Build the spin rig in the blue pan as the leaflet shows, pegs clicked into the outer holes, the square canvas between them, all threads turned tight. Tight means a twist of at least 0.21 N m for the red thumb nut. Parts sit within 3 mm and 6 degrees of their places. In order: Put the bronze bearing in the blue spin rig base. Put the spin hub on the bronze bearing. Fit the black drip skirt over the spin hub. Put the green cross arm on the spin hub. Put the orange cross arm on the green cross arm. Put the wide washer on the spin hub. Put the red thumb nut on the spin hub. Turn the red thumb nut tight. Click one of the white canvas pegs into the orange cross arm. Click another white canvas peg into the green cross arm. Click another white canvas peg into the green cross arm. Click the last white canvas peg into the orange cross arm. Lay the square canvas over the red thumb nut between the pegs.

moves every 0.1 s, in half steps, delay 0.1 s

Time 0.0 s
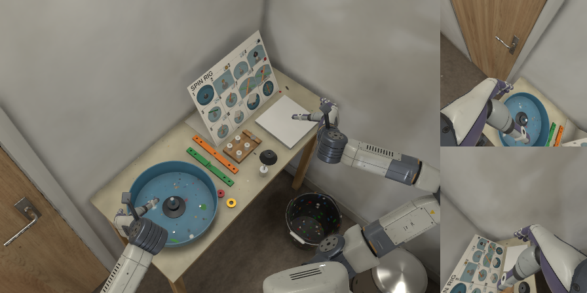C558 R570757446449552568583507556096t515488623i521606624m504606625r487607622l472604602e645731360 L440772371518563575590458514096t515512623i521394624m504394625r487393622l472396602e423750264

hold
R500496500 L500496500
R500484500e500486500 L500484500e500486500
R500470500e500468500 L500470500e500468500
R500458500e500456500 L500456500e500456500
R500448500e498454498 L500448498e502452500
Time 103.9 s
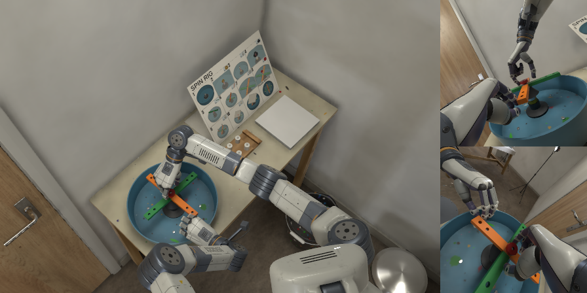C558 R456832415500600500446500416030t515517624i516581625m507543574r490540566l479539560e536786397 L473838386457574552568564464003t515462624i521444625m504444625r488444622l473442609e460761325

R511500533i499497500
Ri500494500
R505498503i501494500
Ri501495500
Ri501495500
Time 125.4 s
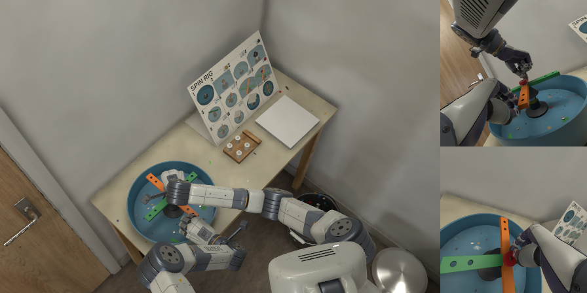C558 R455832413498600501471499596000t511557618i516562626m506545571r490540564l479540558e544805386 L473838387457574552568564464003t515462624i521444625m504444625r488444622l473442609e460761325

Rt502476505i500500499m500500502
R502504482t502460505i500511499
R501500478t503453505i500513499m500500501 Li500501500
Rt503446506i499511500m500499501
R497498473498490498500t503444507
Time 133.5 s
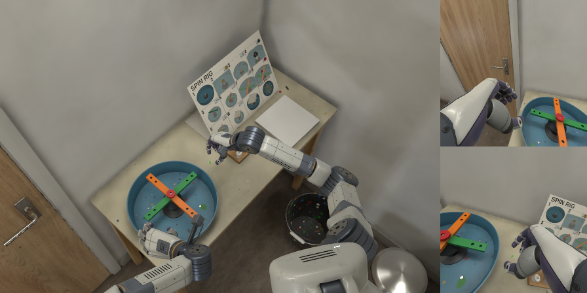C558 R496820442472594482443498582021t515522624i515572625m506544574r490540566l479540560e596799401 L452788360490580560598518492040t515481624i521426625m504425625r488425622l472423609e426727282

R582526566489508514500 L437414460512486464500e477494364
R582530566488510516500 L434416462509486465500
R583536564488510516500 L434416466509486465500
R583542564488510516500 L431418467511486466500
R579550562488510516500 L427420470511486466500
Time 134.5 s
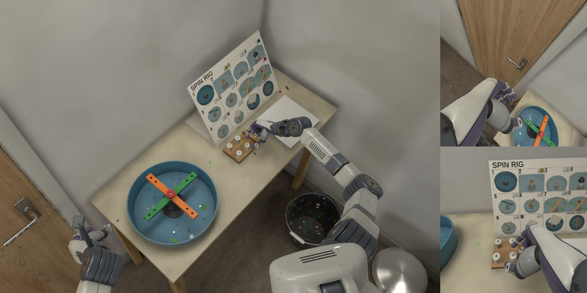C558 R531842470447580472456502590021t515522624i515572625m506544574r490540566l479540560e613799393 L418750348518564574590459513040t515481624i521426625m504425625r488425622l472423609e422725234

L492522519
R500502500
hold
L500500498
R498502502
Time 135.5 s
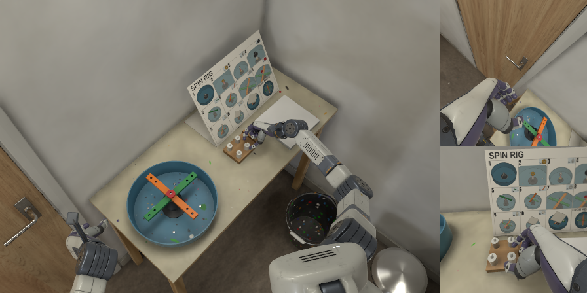C558 R529849473446580472455500589021t515522624i515572625m506544574r490540566l479540560e607802394 L416754351518564575590458514040t515481624i521426625m504425625r488425622l472423609e421727237

R500530500t500506500i500495500
R500520500t500505500i500495500
Rt500504500i500495500
Rt500504500i500495500
Rt500504500i500495500
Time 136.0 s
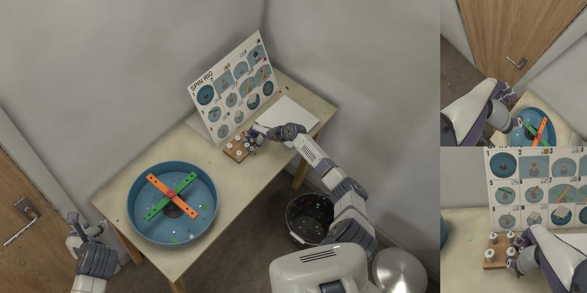C558 R528854473446579472455500589009t515530625i515565626m506544574r490540566l479540560e603805393 L417754351518564575590458514040t515481624i521426625m504425625r488425622l472423609e421727237

Rt501507498i501493498r500500499
Rt502521492i503480492m500500497r500500497l500500498
Rt504534484i506468484
Rt504537482i507465482m500500497r500500497l501500497
R500496500i507465482m500500497r500500497
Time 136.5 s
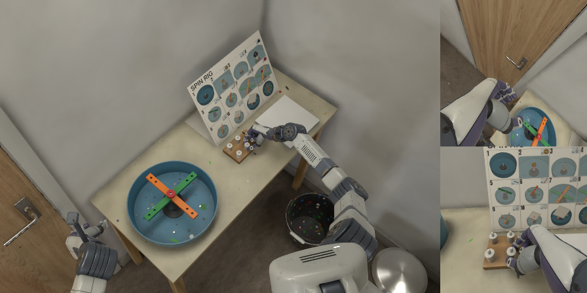C558 R528854473446580472455500589006t515533624i516562625m506544572r490540564l478540558e603805393 L417754351518564575590458514040t515481624i521426625m504425625r488425622l472423609e421727237

R500480500m500500497r500500497l501501498
R500462500i507465481m500500497r500500497l500500498
R495446497m500500497r500500497l500500498
R485438493500498500500
R463432482500494500500m500500497r500501497l500501498
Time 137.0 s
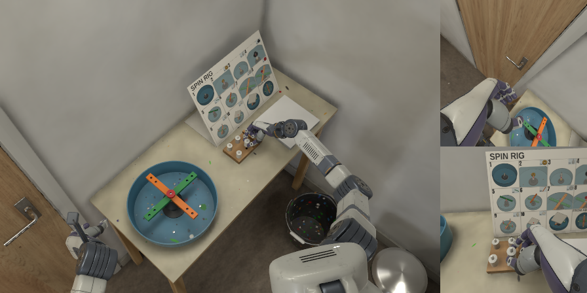C558 R528846473446580473455500589005t515533624i515562625m506544568r490540560l479540555e606803394 L417754351518564575590458514040t515481624i521426625m504425625r488425622l472423609e421727237

R441428471500490500500
R423434466500490500500m500500497l500501498
R414442460500490500500
R411450457500490500500m500501498r499501499l500501498
R407454456500488500500
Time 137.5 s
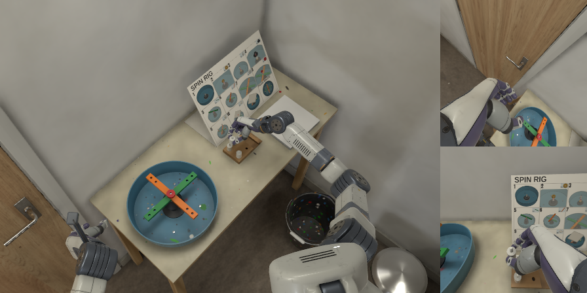C558 R510829464449580469448500585005t515533624i515562625m507544564r490541557l478541552e604799398 L417754351518564575590458514040t515481624i521426625m504425625r488425622l472423609e421727237

R407462458500488500500
R405466456500490500500r500501499
R405470456500490500500
R402470453500490500500
R402474453500490500500
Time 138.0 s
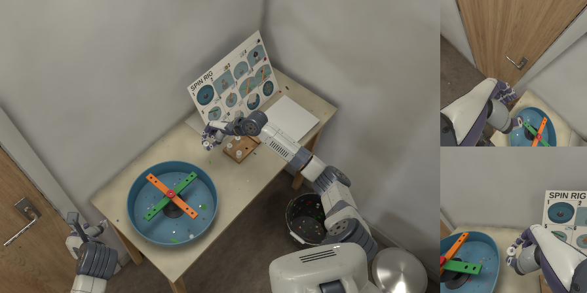C558 R485820452452580464440500580006t515533624i515562625m507545563r490542556l478542551e589800401 L417754351518564575590458514040t515481624i521426625m504425625r488425622l472423609e421727237

R401480455500490500500
R401484455500490500500
R402488453502490500500
R400494450502490500500
R402502453500490500500
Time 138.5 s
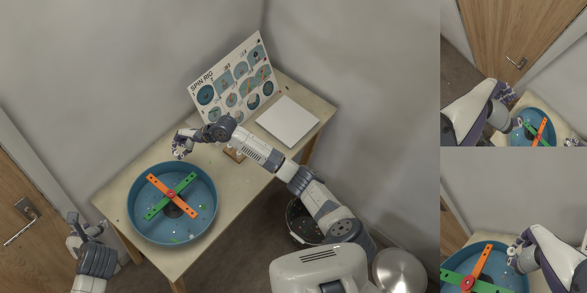C558 R459815439456580460432500574006t515533624i515562625m507545563r490542556l478542551e569799402 L417754351518564575590458514040t515481624i521426625m504425625r488425622l472423609e421727237

R405514456500492500500
R413526459500492500500
R437542470500494500500
R461550482
R485542493502500500500
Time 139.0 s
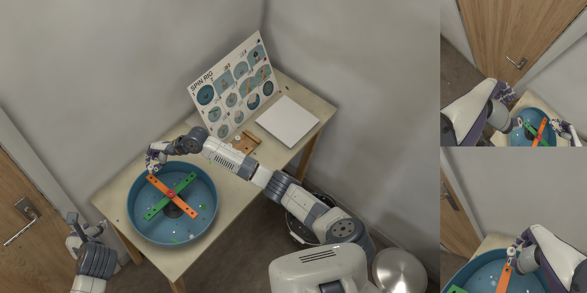C558 R438822429460580456427501568006t515533624i515562625m507545563r490542556l478542551e549797397 L416754351518564575590458514040t515481624i521426625m504425625r488425622l472423609e421727237

R496524497
R502512502
hold
hold
hold
R500502498
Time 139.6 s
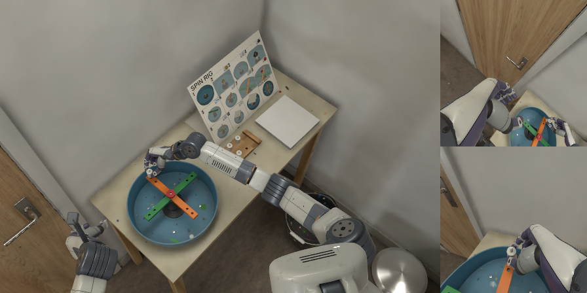C558 R437827429459581457427500569006t515533624i515562625m507545563r490542556l478542551e547798395 L416754351518564575590458514040t515481624i521426625m504425625r488425622l472423609e421727237

R500506498
R500510498
R500512500
R500512500
R500512500
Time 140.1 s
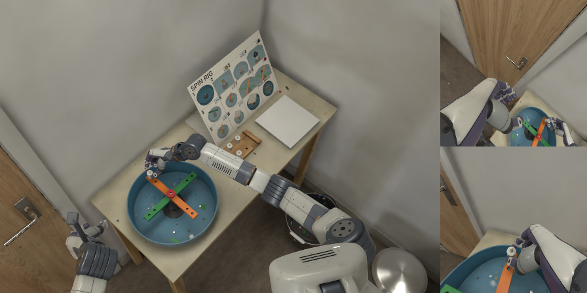C558 R437829428459581457427500569006t515533624i515562625m507545563r490542556l478542551e547799394 L417754351518564575590458514040t515481624i521426625m504425625r488425622l472423609e421727237

R500512500
R500512500
R500510498
hold
hold
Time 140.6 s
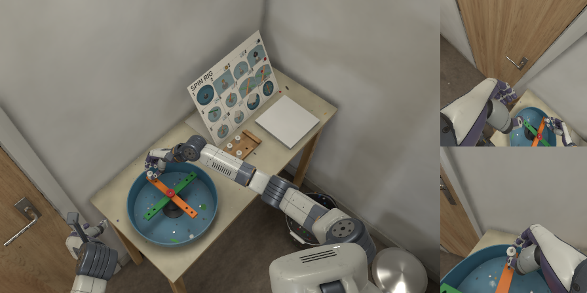C558 R437831429459580457427499569006t515533624i515562625m507545563r490542556l478542551e547799394 L417753351518564575590458514040t515481624i521426625m504425625r488425622l472423609e421727237

R502512500500500500500
R502520500500500502500
R502526500500500502500
R502528500500500502500
R502530500
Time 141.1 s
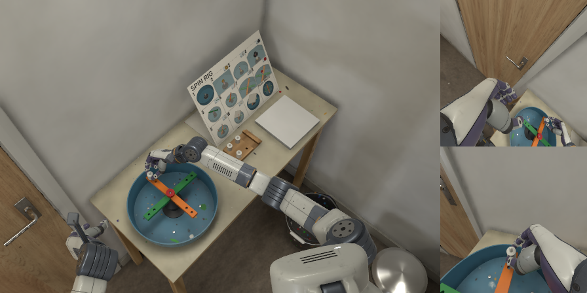C558 R437832429457579457427497569006t516533624i515562625m507545563r490542556l478542551e547800393 L417753350518564575590458514040t515481624i521426625m504425625r488425622l472423609e421727237

R502532500
R502530500498500498500
R502522498
R503506496499500494500
R503490496500500492500
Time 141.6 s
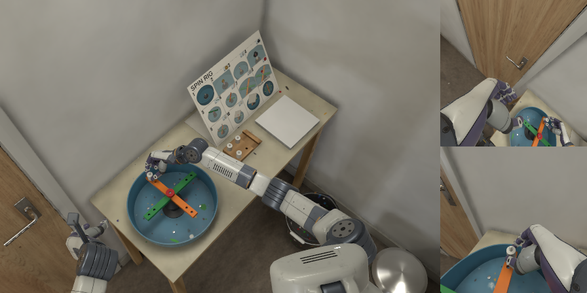C558 R437833429456579457428497569005t518534624i515563625m507545563r490542556l478542551e547801393 L417753350518564575590458514040t515481624i521426625m504425625r488425622l472423609e421727237

R501480496500500492500e503488515
R500474498 Le502494498
R500478500
hold
R500492502
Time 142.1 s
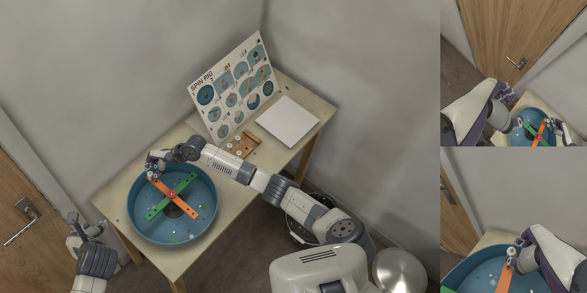C558 R437830428459581457428500569006t516533624i515562625m507545563r490542556l478542551e548799395 L417753351518564575590458514040t515481624i521426625m504425625r488425622l472423609e422726237

hold
L500500500
R500496502
R499512504502500502500
R499528504501500504500
hold
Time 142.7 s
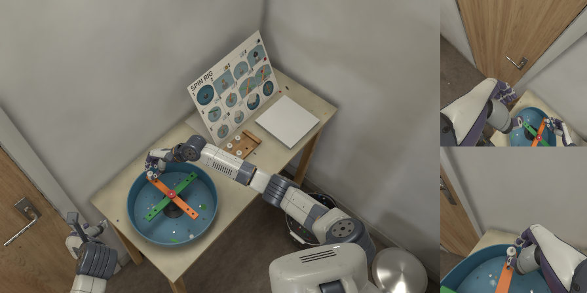C558 R437831428459581457427500569006t516533624i515562625m507545563r490542556l478542551e548799395 L416753351518564575590458514040t515481624i521426625m504425625r488425622l472423609e422726237

R500508498t501527488i505472487
R500496498500498498500t500510497i501490497
R500488498501498496500t500499500i500501500
Rt500497500i499503500
R500494498t501496500i500505500
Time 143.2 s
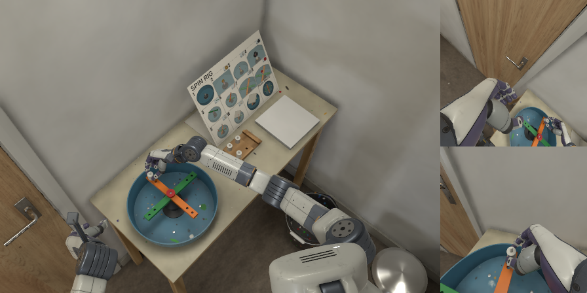C558 R437832429459580457427499568008t515532624i515563625m507545563r490542556l478542551e548800394 L416754351518564575590458514040t515481624i521426625m504425625r488425622l472423609e422726237

Rt500492500i500508500m500498503r500500503l500498504
Ri500506500m500500506r500499504l500499503
Rt499496500i500502500m500500506r500498507l501498506
R500498502t500497500i500501500m500500506r500499504
R500482500t500498500m500499505r500500504l500500503
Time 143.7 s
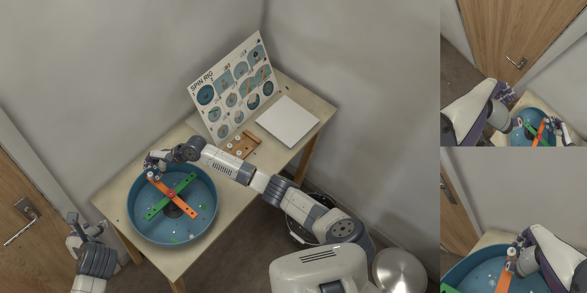C558 R437831428459581457427499568020t515523624i515571625m507544568r490541560l478540554e548799395 L416754351518564575590458514040t515481624i521426625m504425625r488425622l472423609e422726237

R502464500m500499504r500500502l500500502
R513450505500502500500r500500502l500500502
R530448510498506500500m500500502r500500502
R557454520498508500500r500500502
R582468529500508500500r500499501
